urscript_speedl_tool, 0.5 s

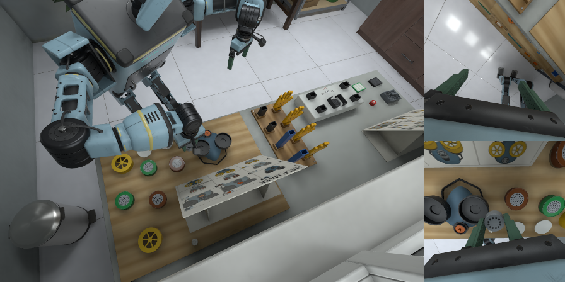R -34 717 322, -1 100 0, -83 -1 -56, 40. L 175 647 746, -1 100 0, -64 -1 -77, 110. Base. Camera 839, 7 90 43, 100 -8 0

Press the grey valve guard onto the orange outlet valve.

speedl(in_tool([-0.051, -0.197, -0.012, -0.01, 0.00, 0.09]), a=5) # right
rq_move(185) # right
speedl(in_tool([0.000, 0.000, 0.000, 0.00, 0.00, 0.00]), a=5) # left
rq_move(0) # left
set_base([0.000, 0.000, 0.000])
